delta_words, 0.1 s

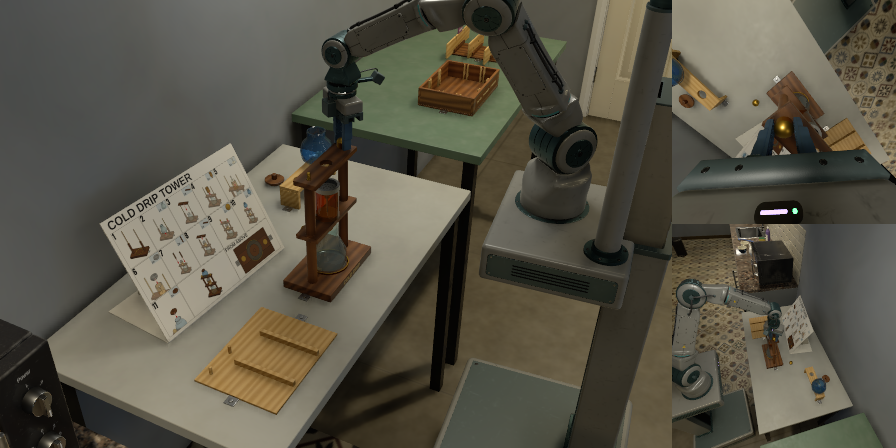R 6 848 1577, 0 100 0, 46 0 -89, 27. Base. Camera 1167, -1 56 83, 100 1 0

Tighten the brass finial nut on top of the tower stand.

R right 0 cw 27 close 11 B500500500
